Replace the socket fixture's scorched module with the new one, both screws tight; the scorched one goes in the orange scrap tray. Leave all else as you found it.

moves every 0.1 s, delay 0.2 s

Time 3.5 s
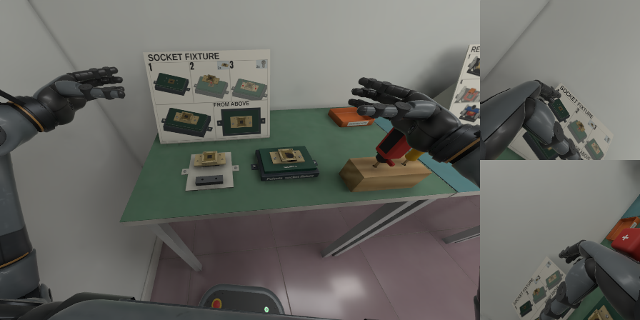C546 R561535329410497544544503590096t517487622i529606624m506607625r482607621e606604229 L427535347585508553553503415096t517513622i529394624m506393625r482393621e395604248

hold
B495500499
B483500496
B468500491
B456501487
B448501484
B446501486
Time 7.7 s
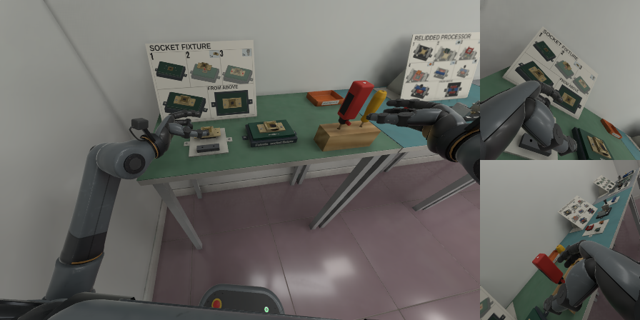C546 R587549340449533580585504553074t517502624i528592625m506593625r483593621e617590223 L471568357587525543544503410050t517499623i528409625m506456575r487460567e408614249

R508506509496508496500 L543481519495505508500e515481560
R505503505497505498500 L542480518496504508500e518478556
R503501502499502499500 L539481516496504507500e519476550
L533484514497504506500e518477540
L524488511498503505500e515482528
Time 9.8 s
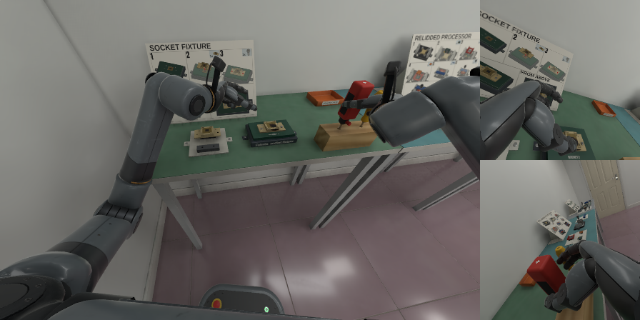C546 R588554363485543589599500517065t517506624i527587625m506587625r484588621e623572253 L504556371583547528532500405050t517499623i528409625m506456575r487460567e423597294

R499502507
R500501502
hold
Rt500502500i500497500m500497500r500497500
Rt500504500i500495500m500495500r500495500
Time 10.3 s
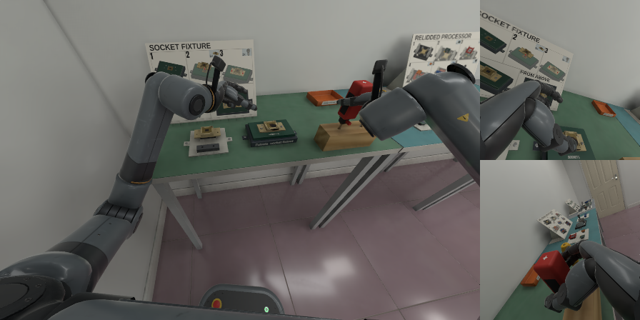C546 R587555367485543589599500516065t517506624i527587625m506588625r484588621e622570258 L504555371583547528532500405050t517499623i528409625m506456575r487460567e423597294

Rt500504500m500495500r500495500
Rt500504500i500495500m500495500r500495500
Rt500504500i500495500m500495500r500495500
Rt500504500i500495500m500495500r500495500
Rt500504500i500495500m500495500r500495500
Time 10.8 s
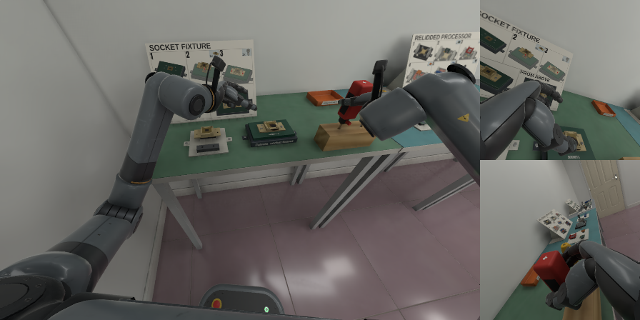C546 R587555367485543589599500516054t517511624i527581625m506581625r484582621e622570258 L504555371584547528532500405050t517499623i528409625m506456575r487460567e423597294

Rt500504500i500495500m500495500r500495500
Rt500504500i500495500m500495500r500495500
Rt500504500i500495500m500495500r500495500
Rt500504500i500501500m500495500r500495500
Rt500506499i500497499m500498499r500499500
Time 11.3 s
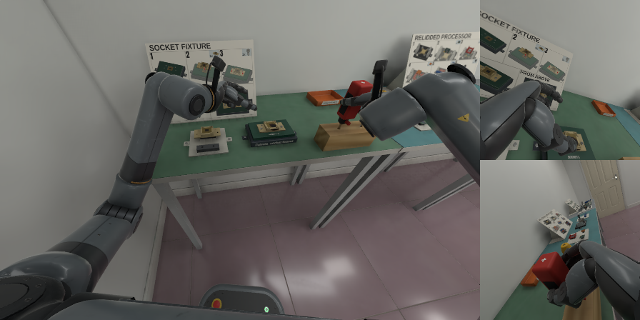C546 R587555367485543589599500516041t517516624i526573625m506574625r485574621e622570258 L504555371584547528532500405050t517499623i528409625m506456575r487460567e423597294

Rt501520496i499489498m500495498r500497499
Rt503532491i499483496m500492497r500495499
Rt503534489i499482495m500490497
Rt503535489i498480495m500488497r500494499
Ri498480494
hold
Rm500488496
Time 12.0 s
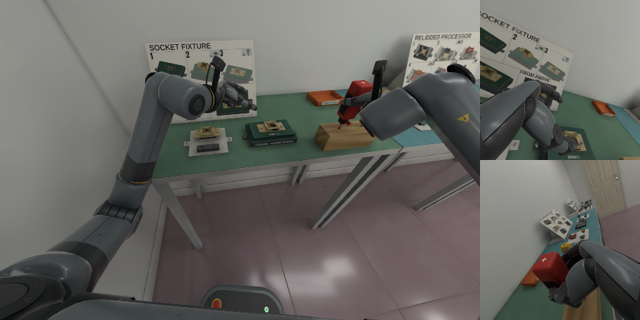C546 R587555367485543589599500516036t517519624i526571624m506572625r485573621e622570258 L504555371583547528532500405050t517499623i528409625m506456575r487460567e423597294

R499498500
R499489500
R500479500
R500470499
R499467499
R499464499500500499500
R494464500t505535489
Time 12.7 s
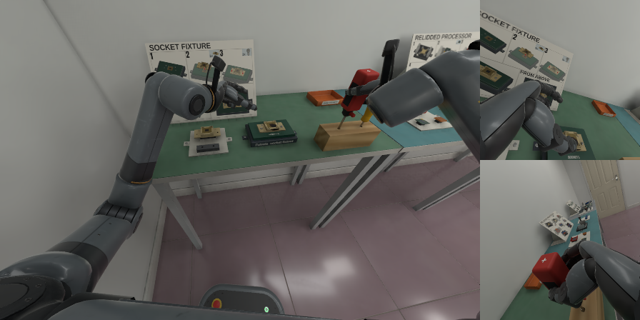C546 R587546367485543589599500516036t516519624i526571624m506572625r485573621e622567260 L504555371584547528532500405050t517499623i528409625m506456575r487460567e423597294

R477473503500498500500e494481521
R459485506500496500500e491478525
R451494507501494500500e490481524
R449498507500493500500e489483524
R450500507500492500500e484490526
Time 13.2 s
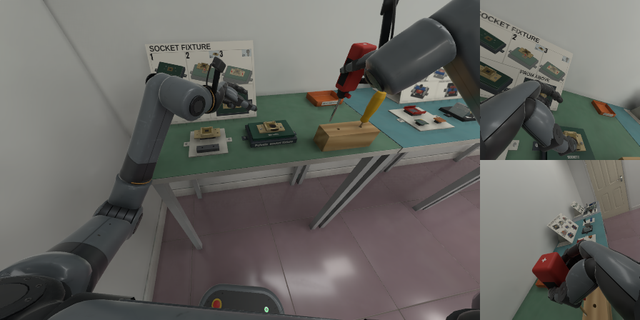C546 R574533369482543588598500520036t517519624i526571624m506572625r485572621e619557271 L504556371583547528532500405050t517499623i528409625m506456575r487460567e422598294

R450501506500490500500e485494523
R450503506500489500500e484493521
R450502507500489500500e481495522
R450502507500489500500e477499523
R452502507500490500500e478503522
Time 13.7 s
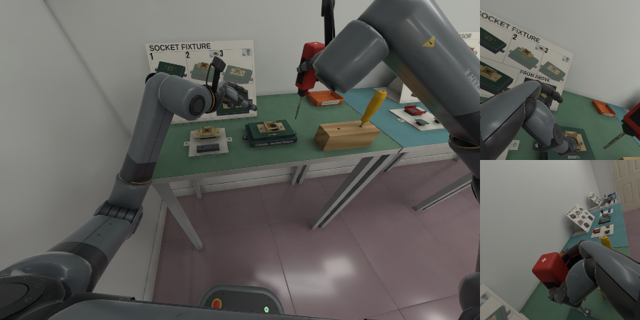C546 R546534374467543584593500537036t517519624i526571624m506572625r485572621e610550285 L504556371583547528532500405050t517499623i528409625m506456575r487460567e423597294

R457502505500491500500
R465503504500492500500
R478507502500495500500
R491511500
R498508500
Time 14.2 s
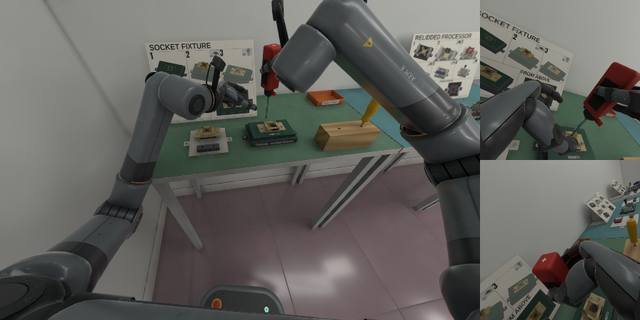C546 R523536377454544577586500552036t517519624i526571624m506572625r485572621e599551296 L504555371584547528532500405050t517499623i528409625m506456575r487460567e423597294

R500502499500499501500
R500499499
R500499499
hold
hold
L503500501502500497500
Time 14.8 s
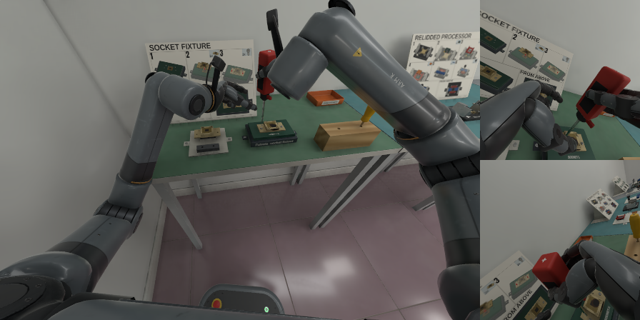C546 R521539377452543577585500553036t517519624i526571624m506572625r485572621e598552296 L504555371584547528532500405050t517499623i528409625m506456575r487460567e423597294

L506499502503500493500
L509499503504500489500
L512499504504500486500
Rt505535489r500494498 L513499505505500486500
L514499506505499486500e517515488
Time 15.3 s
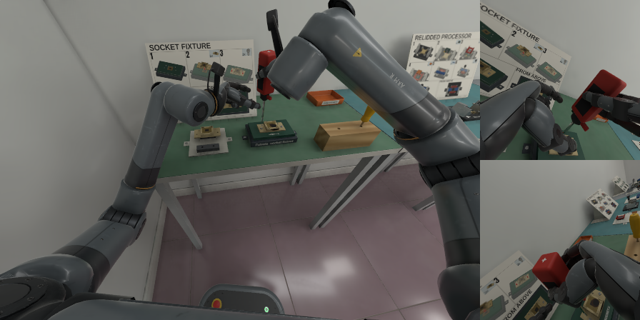C546 R521539377452543577585500553036t517519624i526571624m506572625r485572621e598552296 L508555372589535530532500405050t517499623i528409625m506456575r487460567e424600292

L517500506504499488500e519512492
L519499506503500492500e517506498
L516500507e513500502
L510499508
L502499509
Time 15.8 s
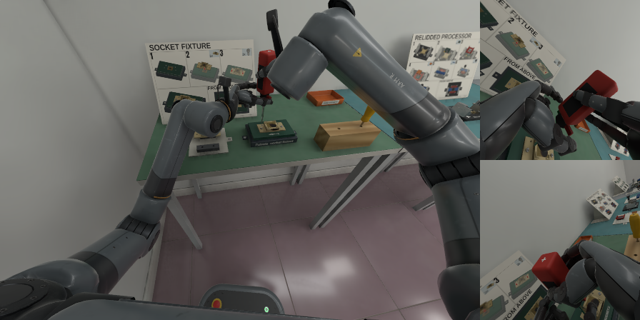C546 R521539377452543577585500553036t518519624i526571624m506572624r485571621e598552296 L517554376594514532532500405050t517499623i528409625m506456575r487460567e433607288

L495500510
L493500510
L493500509
L495499506
L499499501t500497501
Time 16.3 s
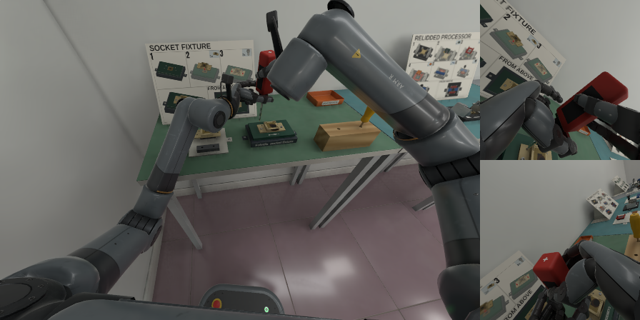C546 R521539377452543577585500553036t518519624i526571624m506572625r485571621e598553296 L517554381594514532532500405053t517502623i528409625m506456575r487460567e434605290

L504499493t500497501
L506499486t500496501
Rt504536488i499481495r500496499 L498499483t500498500
L486500485t500499500i500502500
L476502487499500503500t500498500i499504500m500500499r500500499e484504490
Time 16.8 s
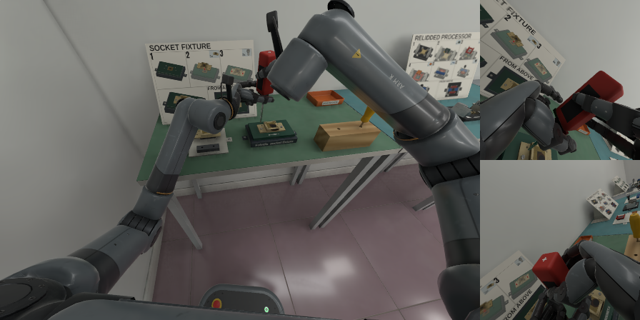C546 R521540377452543577585500553036t518519624i526571624m506571625r485571620e598553296 L517554379594514532533500405049t517498624i528409625m506456575r487460567e434605290

L473502488498501507500t501487500i499515500m500500497r500500497e480499494
R500499500500497500500 L481504492496502512500t500498500i500503500m500500499r500500499e480491504
R501500500500493500500 L491505496495502516500t500503500i500496500m500500501r500500501e485485513
R503501501500489500500 L497505498495502517500
R503502502500485500500 L498506499495502517500
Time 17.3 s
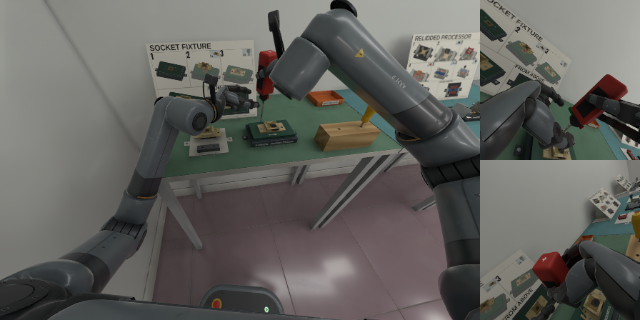C546 R521539377450543575583500556036t518519624i526571625m506572625r485571620e599553296 L506556373591528530531500405039t517492624i527417625m506456574r487460565e426605287

R502501501500483500500 L498506499495502517500
R501502501500483500500t503535488r500496500 L497505498495502517500
R501502502500483500500 L498506498496502517500
R502502502500483501500 L498506499495502517500e500481515
R502501502500483501500 L498506499495502517500
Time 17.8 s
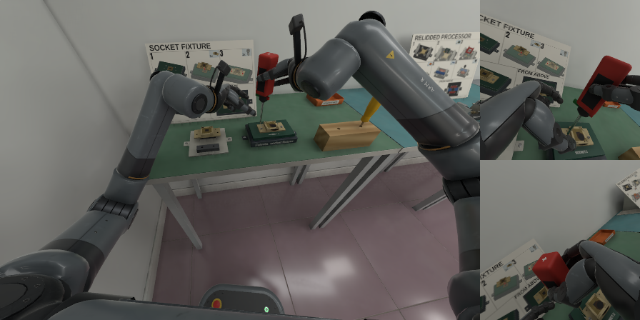C546 R521541378431544557564501577036t518519624i526572625m506572625r485572621e606556288 L505560372578558523528501404047t517497624i527411625m506456575r487460567e420594296

R502501502500483500500e503510494 L498506498495501516500
R501501502500483500500 L498506498496501516500
R501502502500483501500 L498505499496502515500
R501501503500483501500 L499503499497501511500
R501501503500483500500 L499502499498501507500
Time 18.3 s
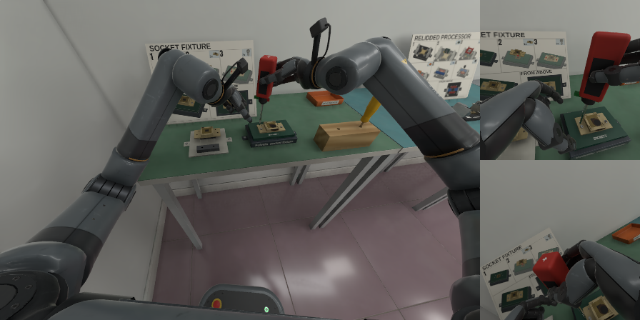C546 R521543378416544531535501593036t518519624i526572625m506572625r485572621e609561284 L503565371557581515525501403047t517497624i527411625m506456575r487460567e420584303

R500501503500484500500 L499501499499500504500
R500502502500485501500
R500501501501488501500
R500500500501492500500
hold
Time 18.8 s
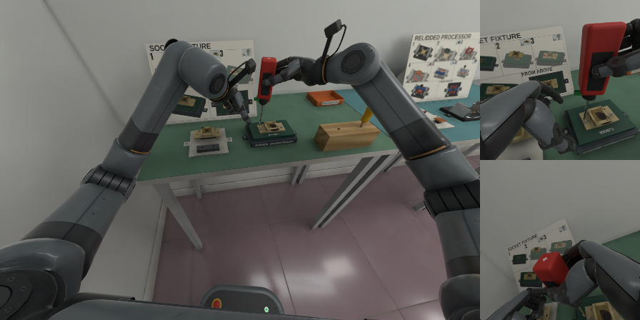C546 R521544379410543504506502600036t518519623i526572625m506572625r485572621e605567287 L502566371549587512524500403047t517497624i527411625m506456575r487460567e421579306

R499499499500499500500
hold
L500500500
Rt502535488r500495499
hold
